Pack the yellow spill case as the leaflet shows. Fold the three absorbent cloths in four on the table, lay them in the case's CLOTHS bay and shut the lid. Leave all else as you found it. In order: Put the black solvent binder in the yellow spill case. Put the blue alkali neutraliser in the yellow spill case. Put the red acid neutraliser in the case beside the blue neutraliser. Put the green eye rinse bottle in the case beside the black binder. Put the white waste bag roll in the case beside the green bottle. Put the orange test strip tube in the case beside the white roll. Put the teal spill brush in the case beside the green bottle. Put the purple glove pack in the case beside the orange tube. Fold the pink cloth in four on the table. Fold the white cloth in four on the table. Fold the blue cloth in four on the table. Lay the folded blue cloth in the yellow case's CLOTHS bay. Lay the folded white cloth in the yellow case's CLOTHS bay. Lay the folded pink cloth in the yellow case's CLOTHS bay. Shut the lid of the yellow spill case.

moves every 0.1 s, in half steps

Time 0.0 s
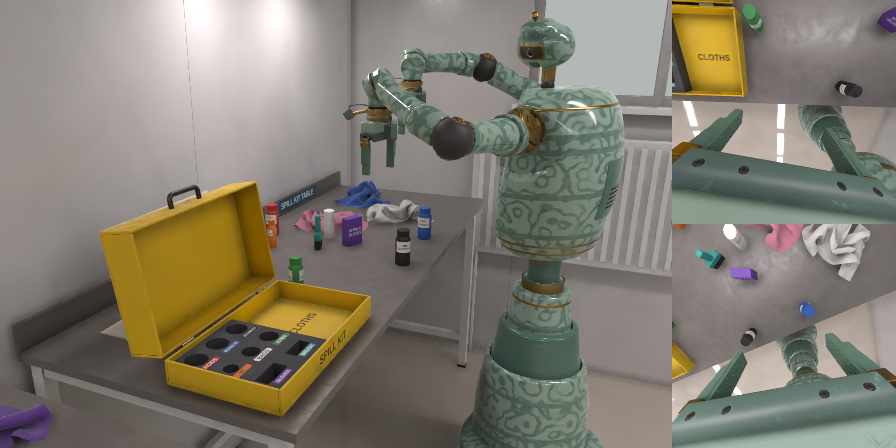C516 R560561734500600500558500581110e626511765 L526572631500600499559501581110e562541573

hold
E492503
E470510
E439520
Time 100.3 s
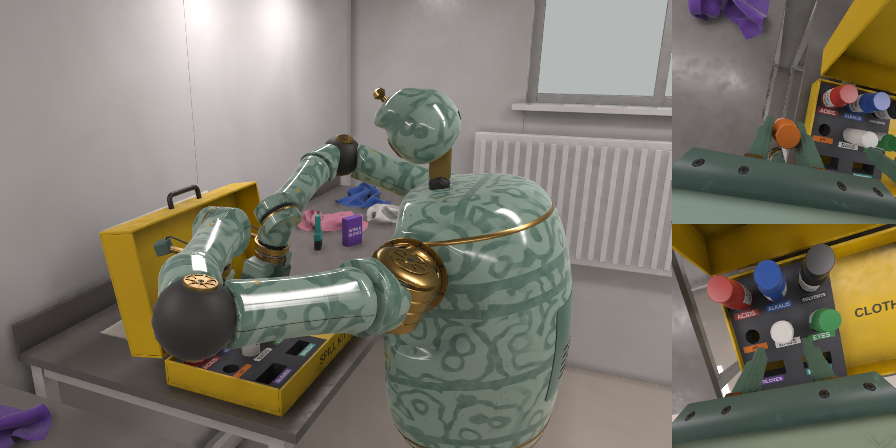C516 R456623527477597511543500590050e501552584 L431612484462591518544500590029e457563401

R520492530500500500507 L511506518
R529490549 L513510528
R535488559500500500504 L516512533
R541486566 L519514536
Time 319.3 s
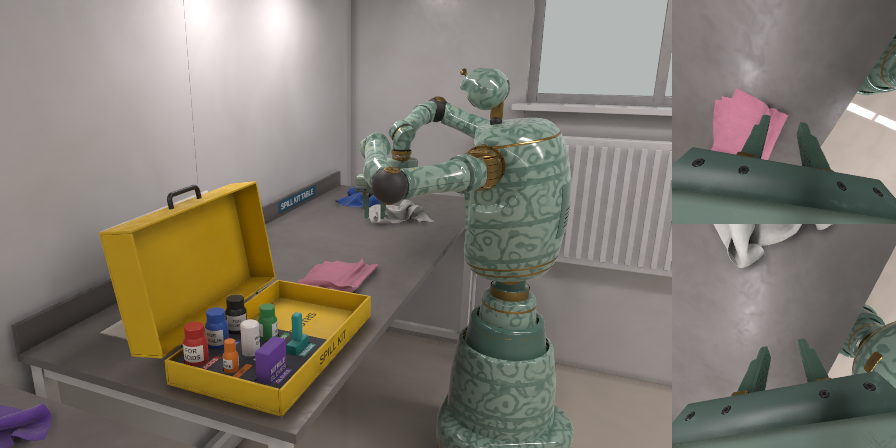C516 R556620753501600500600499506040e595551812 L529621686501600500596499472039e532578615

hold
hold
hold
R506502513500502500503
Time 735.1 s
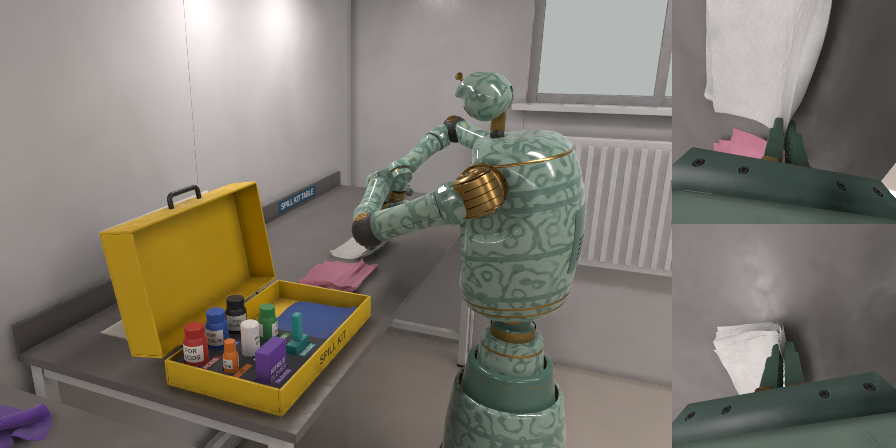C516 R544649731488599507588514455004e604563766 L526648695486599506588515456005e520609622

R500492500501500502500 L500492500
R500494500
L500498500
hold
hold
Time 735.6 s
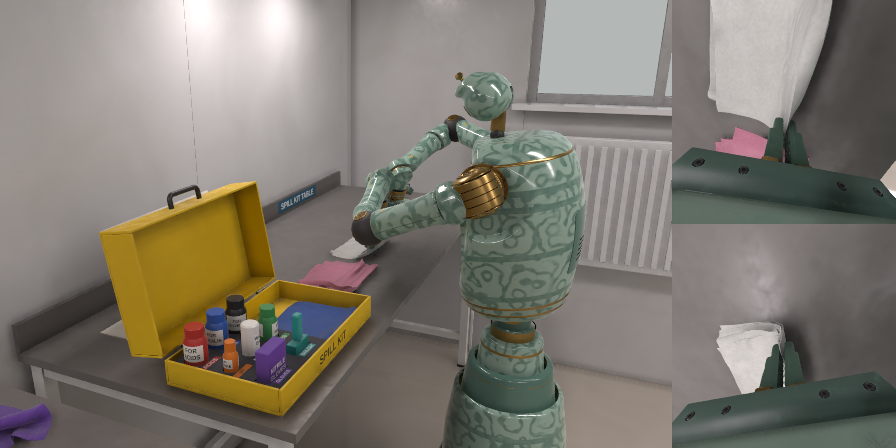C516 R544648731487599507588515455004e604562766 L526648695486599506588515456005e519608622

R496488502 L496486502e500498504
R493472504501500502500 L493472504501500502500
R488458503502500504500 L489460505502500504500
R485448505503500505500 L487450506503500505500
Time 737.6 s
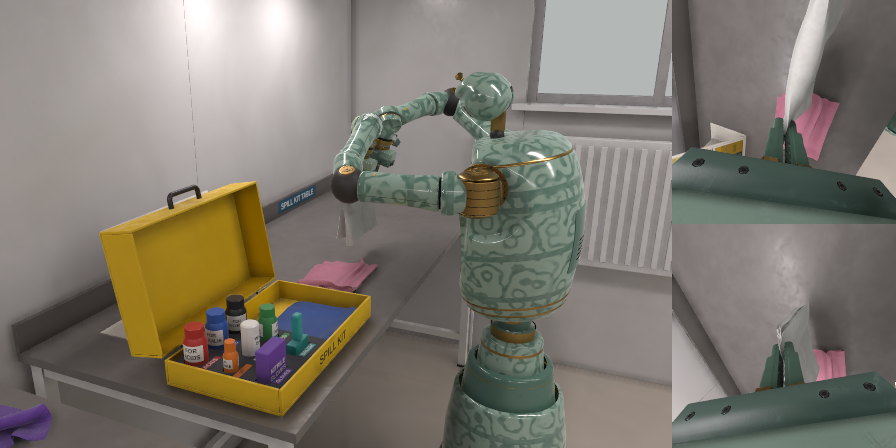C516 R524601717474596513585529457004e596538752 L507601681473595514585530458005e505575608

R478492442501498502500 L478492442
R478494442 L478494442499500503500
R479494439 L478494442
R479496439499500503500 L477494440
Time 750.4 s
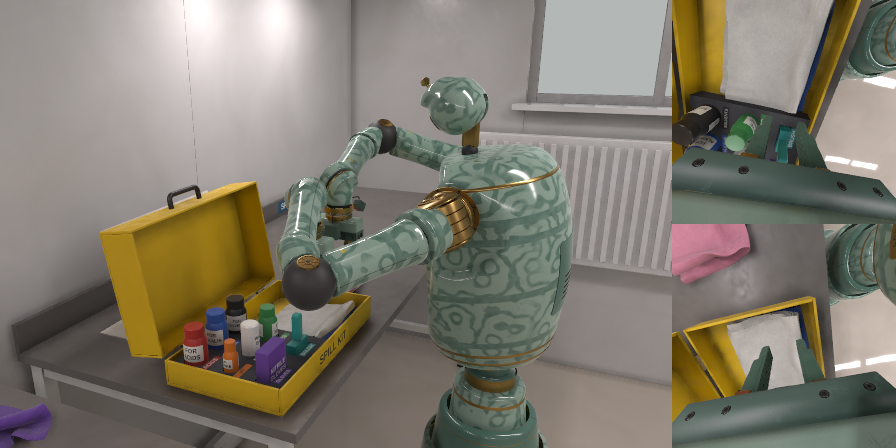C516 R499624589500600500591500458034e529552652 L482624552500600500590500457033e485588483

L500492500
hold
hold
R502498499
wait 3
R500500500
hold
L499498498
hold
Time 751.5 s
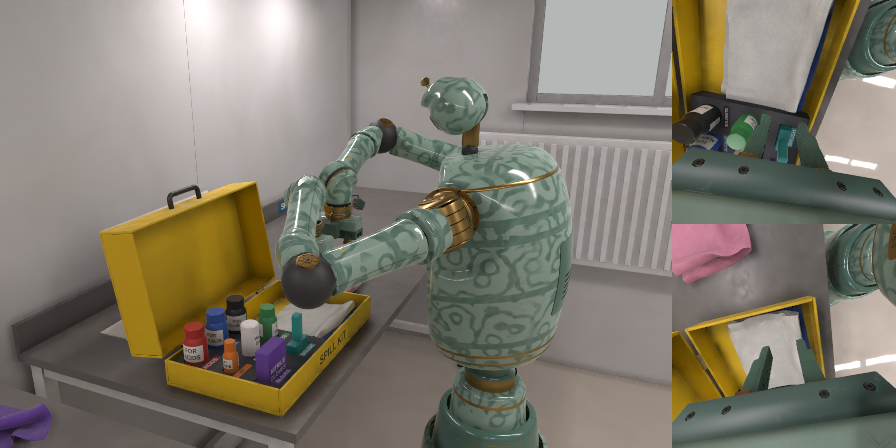C516 R499623589500600501591500458034e530551652 L482623552500600500590500457036e485587483

hold
hold
R505496515498500501503 L505498515e490508516
R510494533498502501508 L510494533501500502506
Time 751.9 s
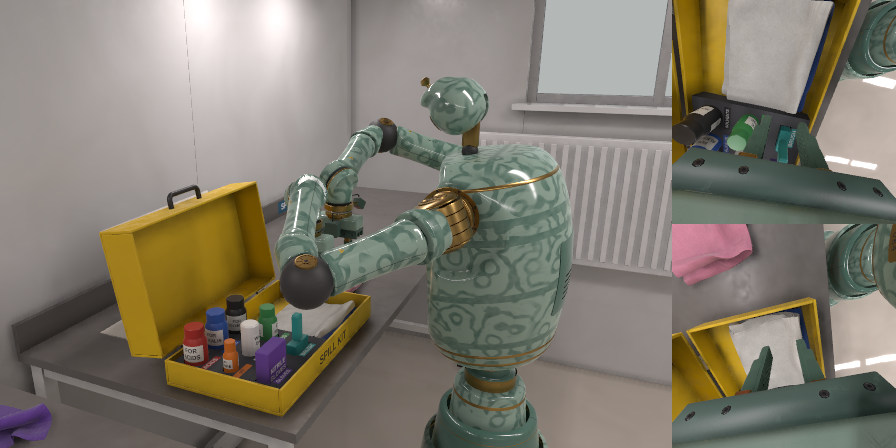C516 R499623591499600500591500458043e530551653 L482623554500600500590500457037e484588484

R514492551 L515490553
R517490563501500502505 L519488562501500502505
R520488568 L520488568
R522486572503500501505 L520488573503500501505
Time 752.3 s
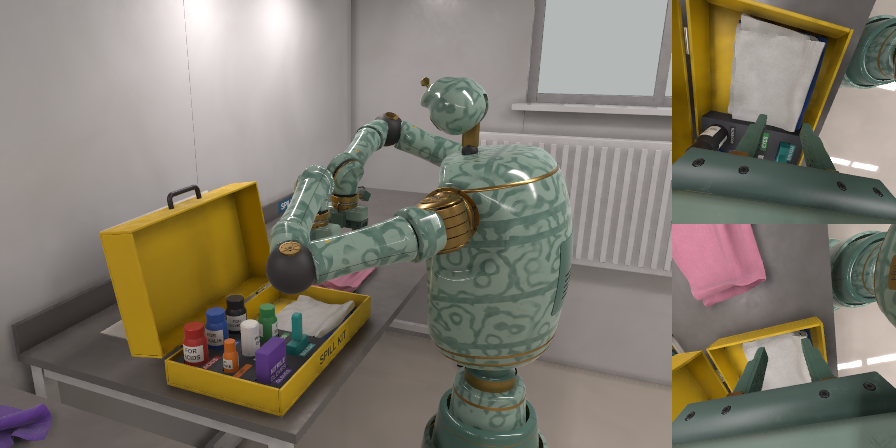C516 R503621604498600500590502457053e535549665 L486621568499600500590501457052e477587497

R523490574503500501500 L523492574504500503500e472482574
R523494574501500502504 L523494574502500504504e476484579
R523498574501502502500 L524498571
R524502571503502501500 L523502569503500501500
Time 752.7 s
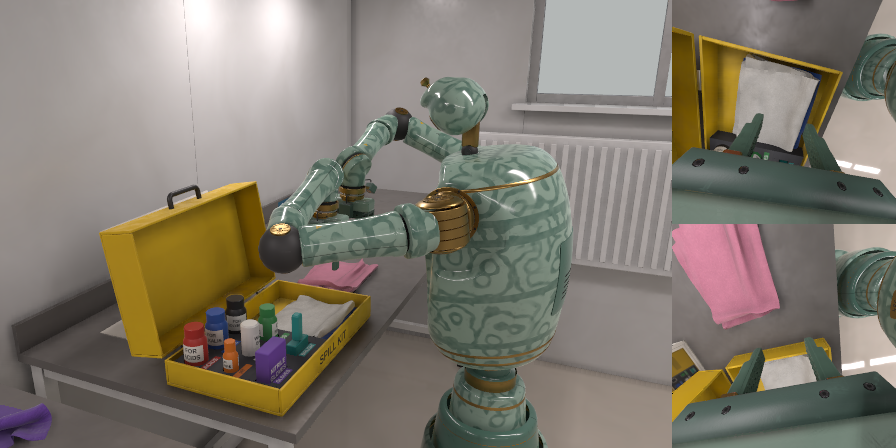C516 R508620620497600500590503457056e544547679 L491620584497600501590503457056e472584514

R525510570503500501500 L525508570503500501500
R525514568503500501504 L527512569503500501504
R526516567 L526518567e502518572
R529518568 L528520566501500502503e507522572
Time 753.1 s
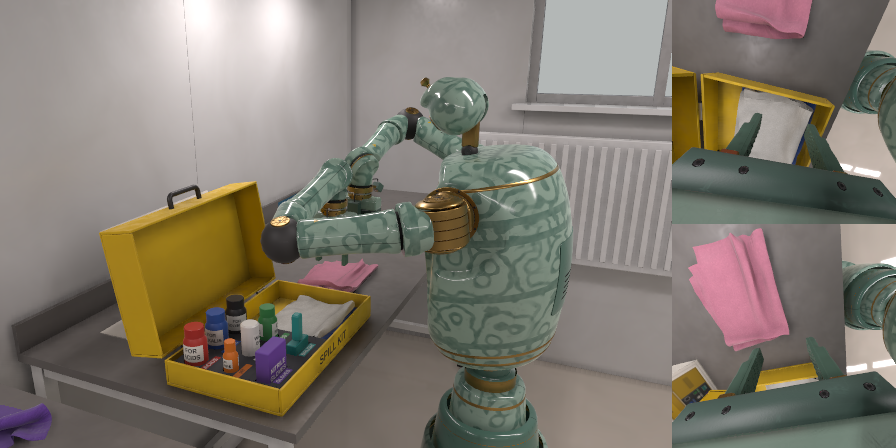C516 R513623635496600501590504457060e554548690 L496623598496600502590504458063e471585531

R529522568501500502500 L528522566e511522573
R529522568501500502505 L528522566
R528522566 L528522566503500501500
R526522567503500501500 L528524566504500503504
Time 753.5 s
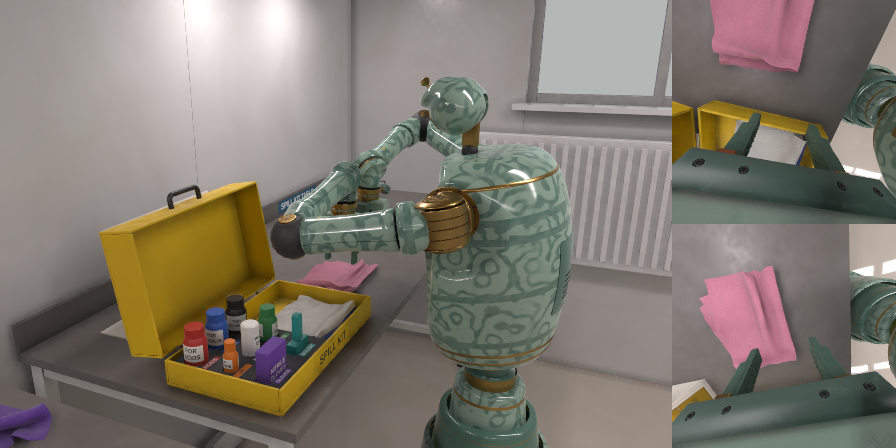C516 R519628650495600501590505457065e566551700 L502628613495600502590505458067e474588546

R526522567 L527524565
R528520566503500501504 L527522565e528526562
R525518559 L525520559e527526556
R522516549 L520516550503500501503e525520546
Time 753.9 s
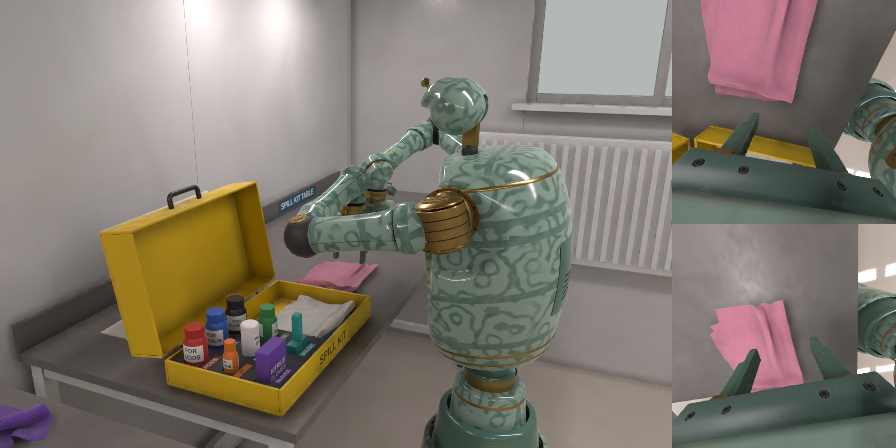C516 R525633663494600502590506457069e579555707 L508633627495600502590506458070e480593560

R516512537 L515512535
R511508526 L510508524
R506502513 L506504513
R502500504
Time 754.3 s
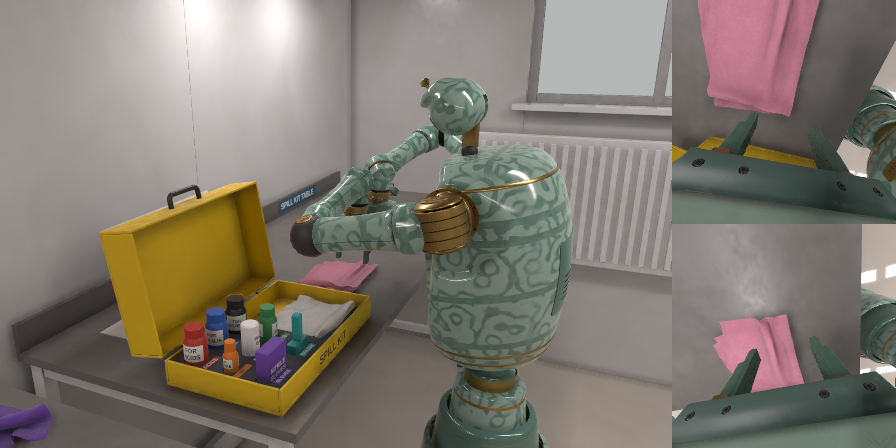C516 R527634668494600502590506457069e584557709 L510634631494600503590506458070e483594565

hold
hold
R502508499501500502500 L499508498501500502497
R502518499501500502495 L502520499501500502494
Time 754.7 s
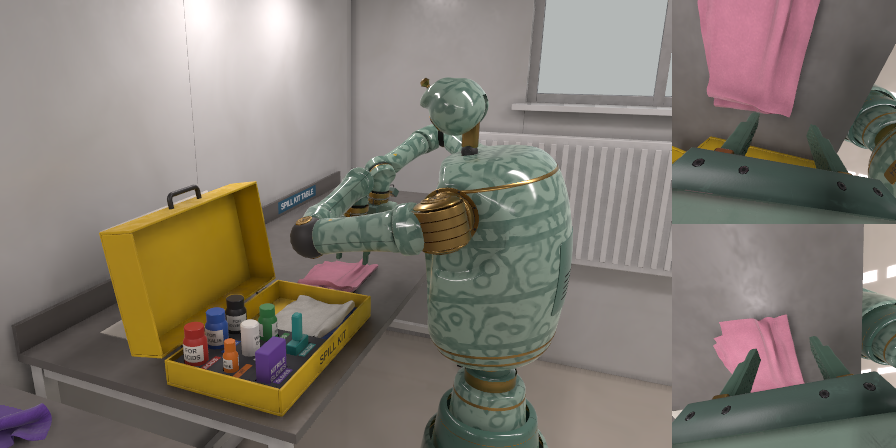C516 R527636668494600503590507457069e584557709 L510636631494600504590507458064e483595565

R502528499501498502500 L502530499
R501536497501498502491 L502534499501498502496
R503540496501498502500 L502540499
R504542498501498502500 L502544499501498502500e515540495
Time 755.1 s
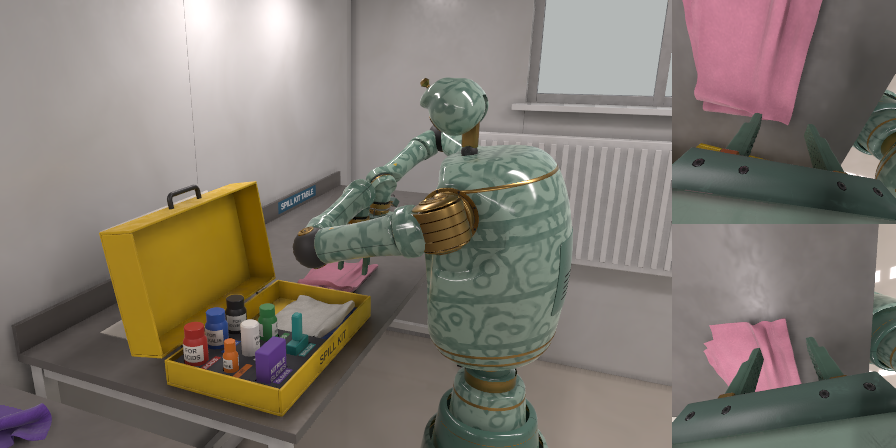C516 R527644668493600503591508459060e582561710 L510644631493600504591508459060e484601564

R504542498501498502500 L502542499e515540495
R502542499 L502540499501500502500e515536495
R500538500501500502500 L502538499
R499532498501500502497 L502532499501500502497
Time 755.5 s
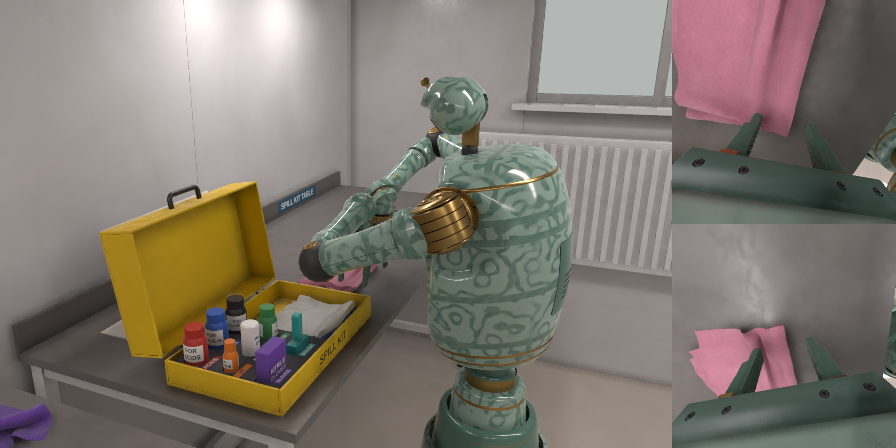C516 R527653668492600504591509459060e580565710 L510652631492600504591509459059e488609563

R502524499 L501524497
R502516499 L499516498500500500500
L500508500
hold
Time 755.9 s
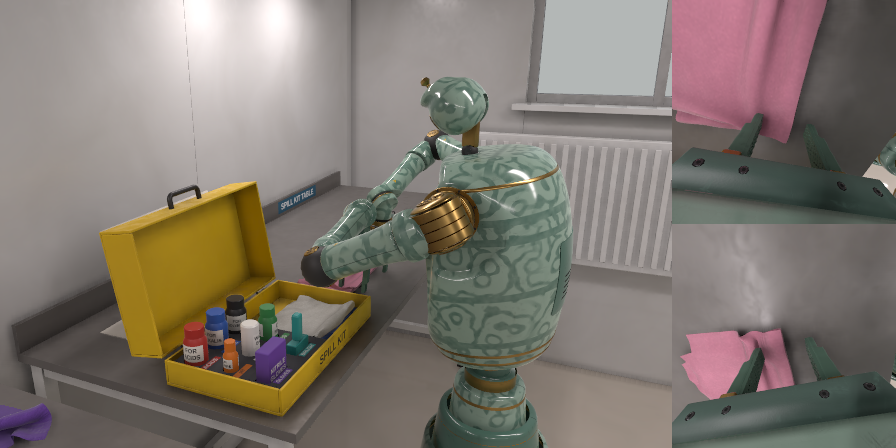C516 R528655668491600504591510459058e579567710 L510656631492600504591509459057e489612562

hold
R500500500
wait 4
R502502499 L500502500
L500504500
R500502500 L500504500
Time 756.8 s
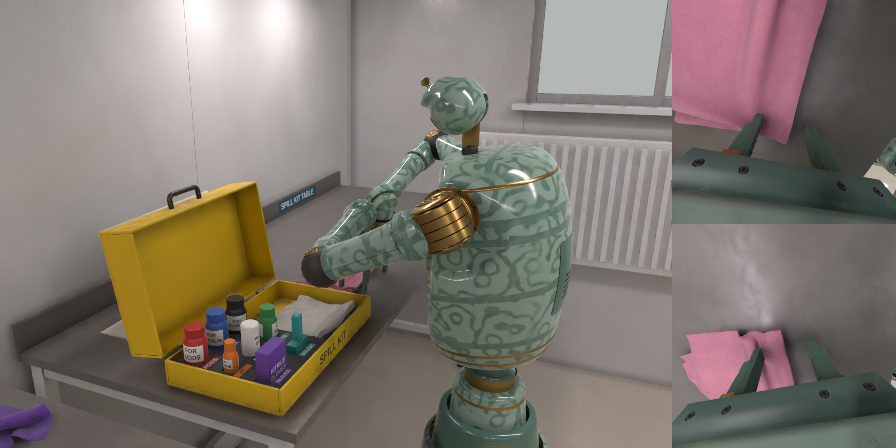C516 R528656668491600504591510459058e579568710 L510656631492600504591509459057e489612562

R500502500 L500504500
R502504499 L500504500
L502504499
L501504497
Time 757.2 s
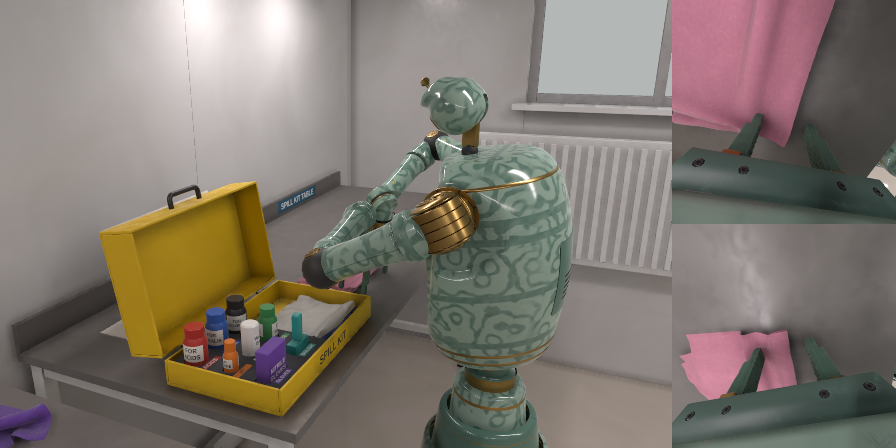C516 R528656668492600504591509459057e579568710 L510657632492600504591509459057e489613562

R500502500 L499504498
L499506498
R499504498
R499504498 L499504498
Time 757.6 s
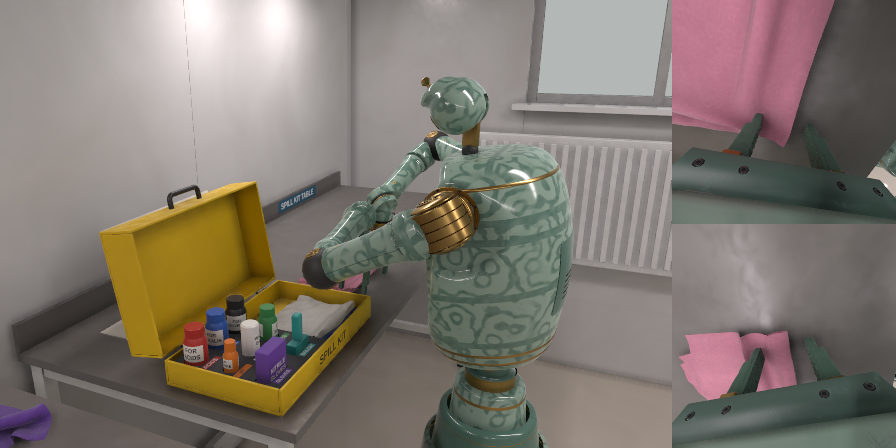C516 R528657668492600504591509459057e578568709 L510657632492600504591509459057e489613562

R500502500
R500500500
hold
hold
R498500501500500500496 L497504499498500501496
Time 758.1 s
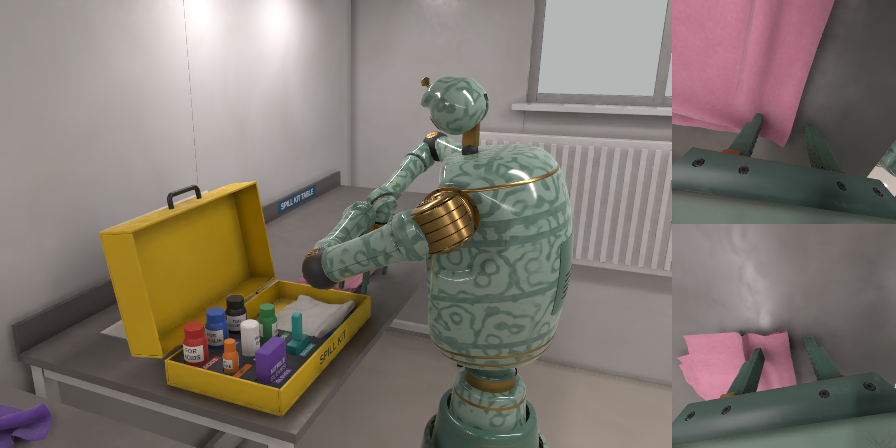C516 R527658668492600504591509459057e578569709 L510657632492600504591509459057e489613562

R496500502500500500491 L496504500499500503491
R495500503 L492504502501500502500
R495500503500500500495 L492504502501500502495
R495500503 L490504503
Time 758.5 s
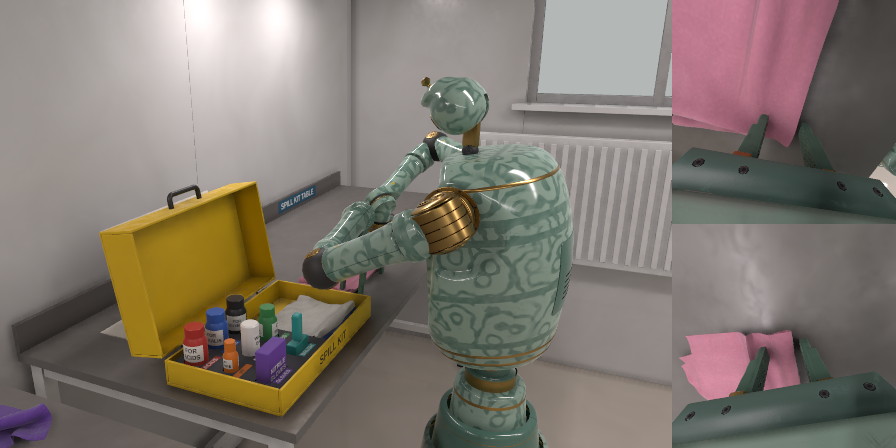C516 R526658668492600504591509459043e578569709 L509657632492600504591509459044e489613562

R495500503500500500495 L493504504501500502494
R495500503 L491504504
R494500501501500502495 L493504504501498502495
R495500503 L491504504502498504500
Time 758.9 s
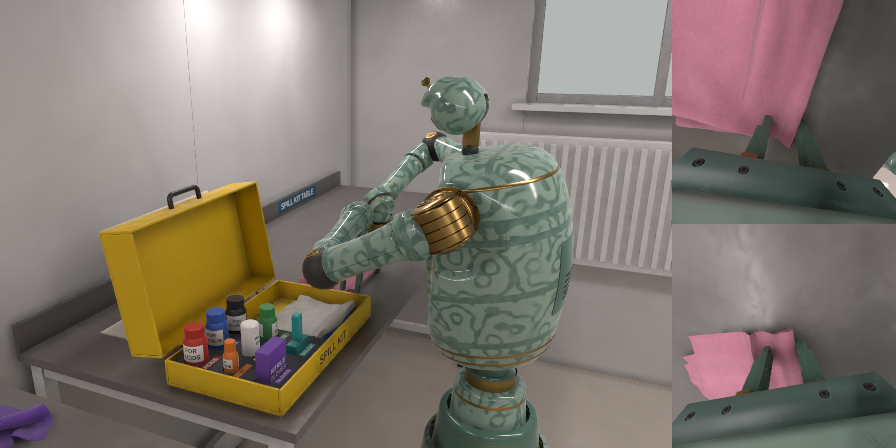C516 R525658669491600504591510459033e577569709 L508657632492600504591509459034e489613562

R496500502501500502496 L493502504502498504495
R495500503 L491504504
R495500503501500502495 L493504504502500504494
R495500503 L493504504
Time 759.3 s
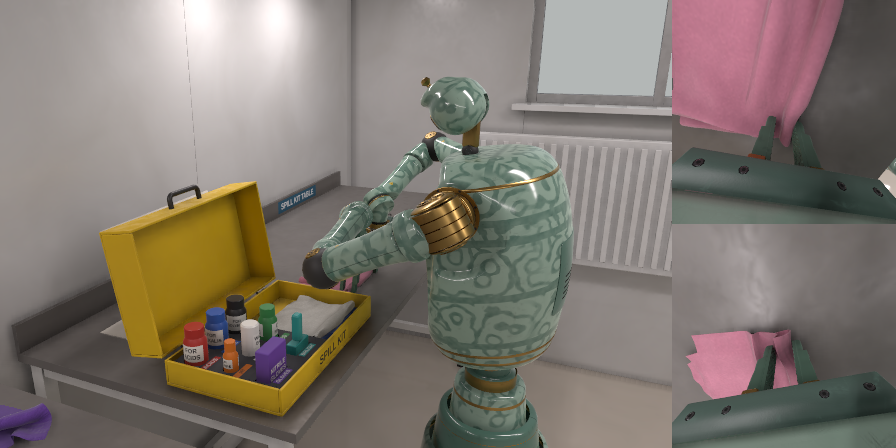C516 R524658669490599505591511459024e577569709 L507657633491599505591511459024e489613562

R495500503501500502495 L493504504501500502495
R495500503 L491504504
R495500503501500502494 L493504504502498504494
R495500503 L493504504
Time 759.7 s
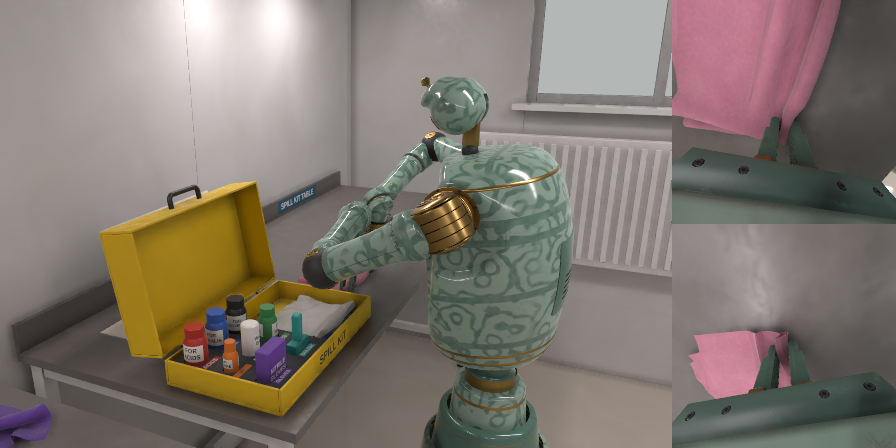C516 R523658670489599506591513459014e577569709 L506657633489599505590512459015e489613562

R495502503501500502493 L494504501501500502493
R493502504501500502493 L492504502501500502493
R493504504501500502500 L490506503501500502495
R495504503 L492506502501500502495
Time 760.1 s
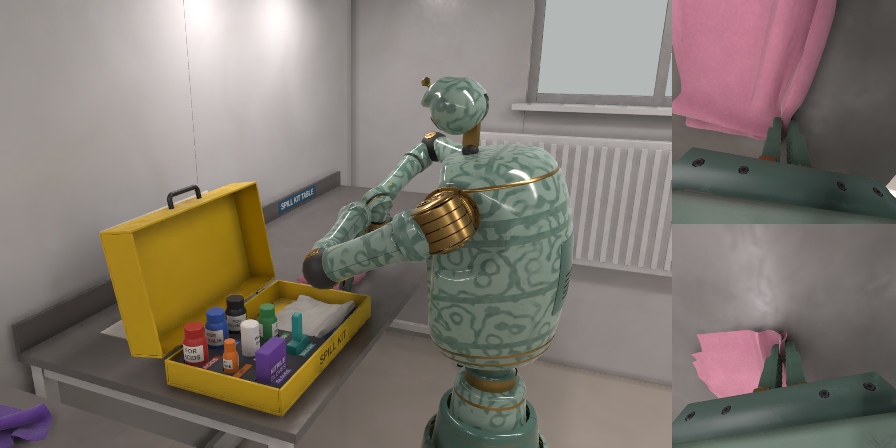C516 R522657670487599506590514460007e577569709 L504657634488599507590514459009e489613562

hold
hold
hold
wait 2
R499498503 L497500499
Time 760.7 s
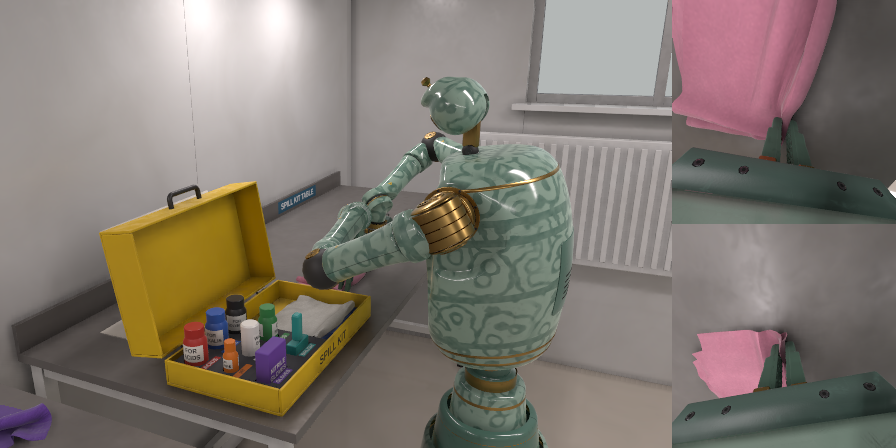C516 R521657670487599506590515460007e576569709 L504657634487599507590515459008e489613562

R499494503 L496496500
R496488502500502500500 L496490502498500501500
R496482502 L496484502
R496478502 L496480502
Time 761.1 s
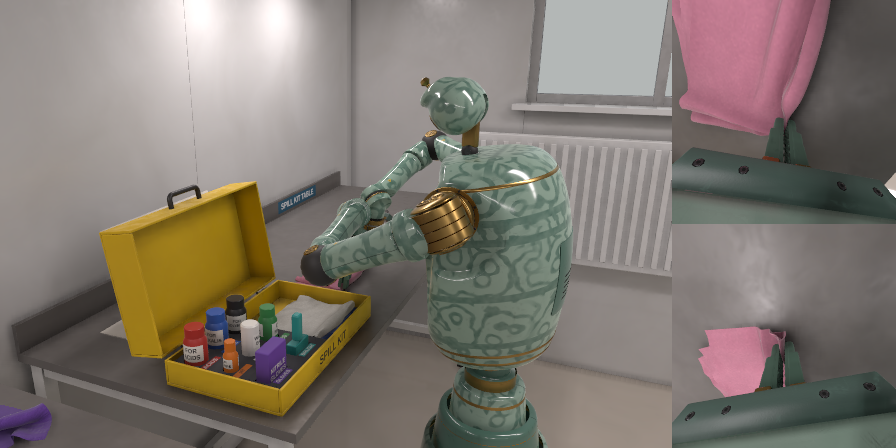C516 R521654671487599506590515459005e577568709 L503655634487599506590515459004e489611563

R496478502500500500495 L495476503
R496478502501502502500 L496476502500502500500
R496478502 L496478502
R496480502 L496480502
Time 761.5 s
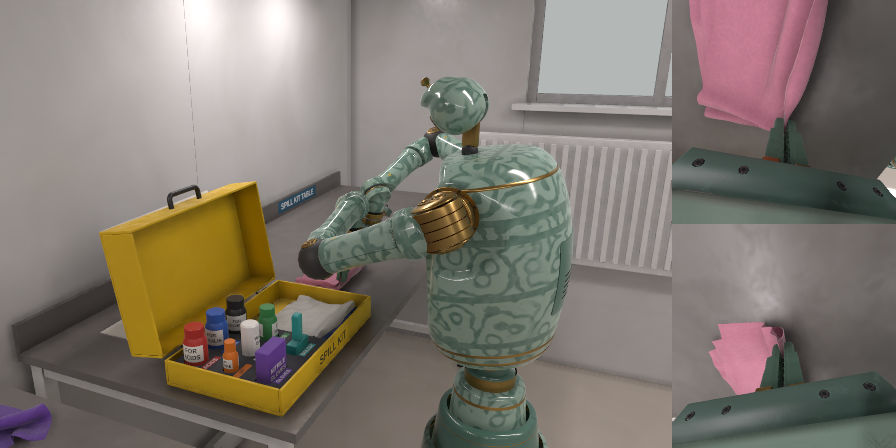C516 R520650671486599507590515458004e578565709 L502650635487599506590515458004e487608563

R496482502500502500500 L496482502
R498486501 L498486501499500503500
R498492501 L500490500
R500496500
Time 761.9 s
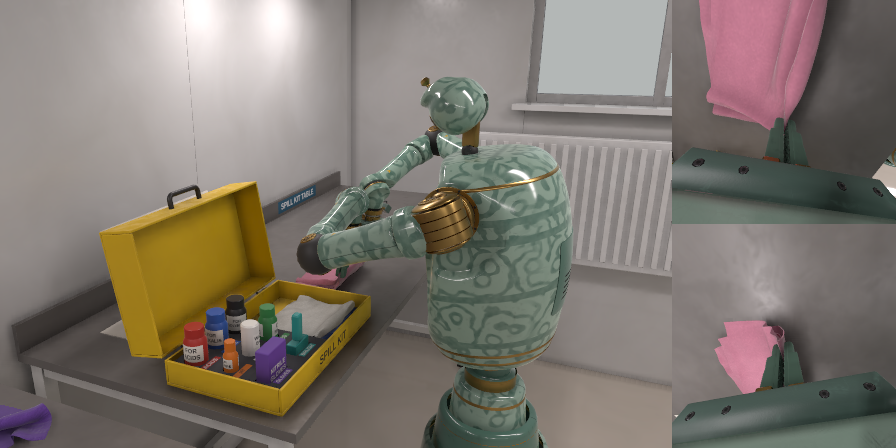C516 R519647672486599507589515457004e579564709 L502647635486599506589516458004e486605564

hold
hold
R496490500 L496490500e500502500
R492480502501500502500 L492480502
R490470503502500504500 L490472503501502502500
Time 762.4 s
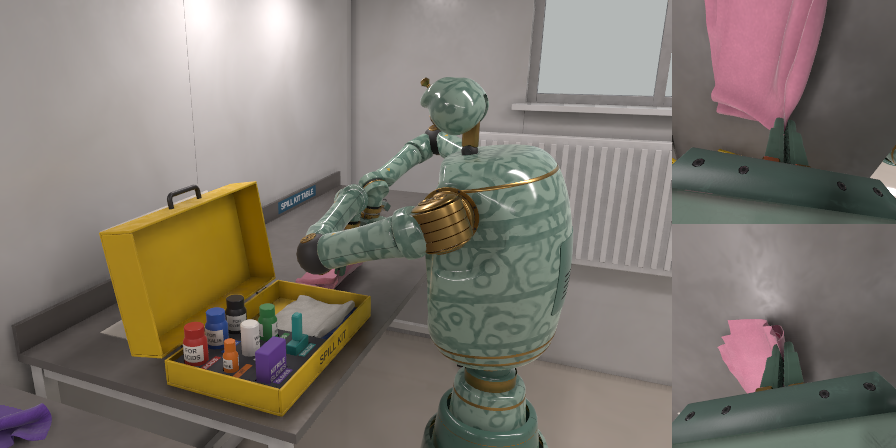C516 R518645672486599507589516457004e579563709 L501645636486599506589515458004e486604565

R488464503 L487464506504502503500
R487460504502500504500 L487458504504500503500
R485458505 L484458503502500504500
R485456505502500504500 L485458505
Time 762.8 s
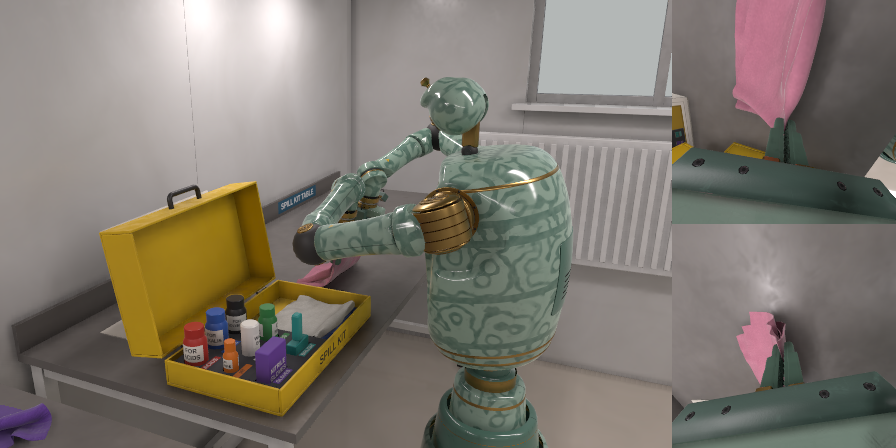C516 R515637673483598508589518458004e580559708 L498637637484598508589518458004e484598565

R485458505504500503500 L485456505502500504500
R484458503504500503500 L485456505
R483456502502500504500 L484456503504500503500e495476503
R485456501502500504500e501474493 L486456503
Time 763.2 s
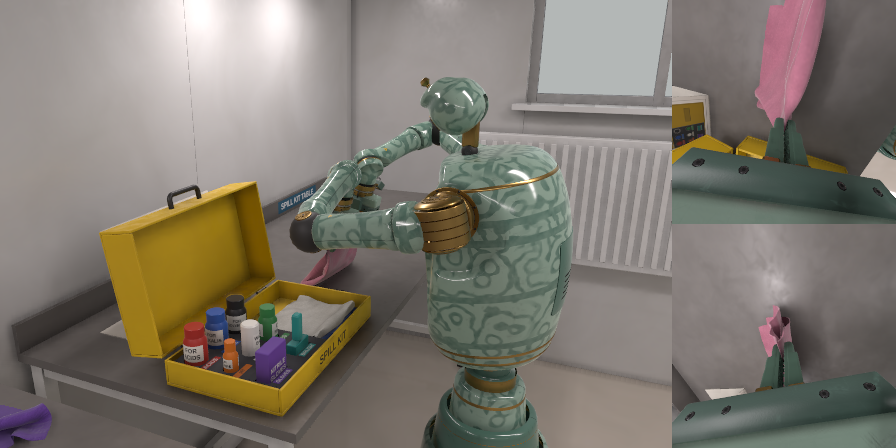C516 R511628674481598510588521458004e580555707 L494628638482598509588521458004e483592566

R487456500502500504500 L487456500502502504500
R486456498502500504500 L486456498502500504500
R487456495502500504500 L485456496502500504500
R486458494502500504500 L486456494502500504500
